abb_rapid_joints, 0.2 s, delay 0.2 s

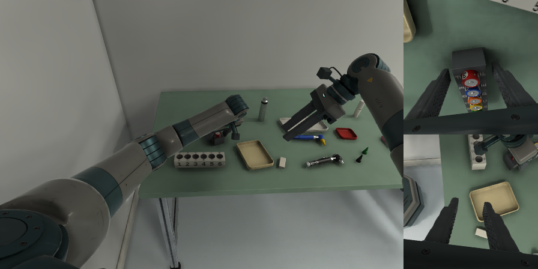R joints 80 -6 -44 35 -102 98 -74, 739 114 209, -22 52 -83, 93 36 -1, 44. L joints 56 29 -47 71 23 -96 79, 790 403 28, 28 42 -87, -83 55 0, 74. Torso joints 758. Camera 130 49 635, 65 43 -63, 55 -84 0
T_ROB_R: MoveAbsJ [79.5,-6.3,-43.9,35.2,-101.9,98.2,-73.5], vmax, fine, tool0;
T_ROB_R: g_MoveTo 43.8;
T_ROB_L: MoveAbsJ [55.9,28.7,-47.4,70.9,23.5,-95.6,79.5], vmax, fine, tool0;
T_ROB_L: g_MoveTo 73.7;
Set_torso [757.8];

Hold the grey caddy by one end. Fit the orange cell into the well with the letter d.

T_ROB_R: MoveAbsJ [79.5,-6.3,-43.9,35.2,-102.0,98.2,-73.6], vmax, fine, tool0;
T_ROB_L: MoveAbsJ [58.8,29.2,-46.3,80.6,25.4,-107.0,81.4], vmax, fine, tool0;
Set_torso [758.8];
